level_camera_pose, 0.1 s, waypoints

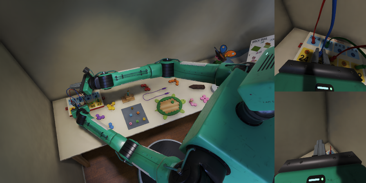R -311 772 500, -93 37 5, 5 0 100, 0. L -354 1060 529, -42 57 71, 86 0 51, 11. Base. Camera 1108, 5 85 53, 100 -6 0
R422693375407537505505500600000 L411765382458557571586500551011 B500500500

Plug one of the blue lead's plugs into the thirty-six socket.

R422693375407537506506499600000 L412766382460560570586499550000
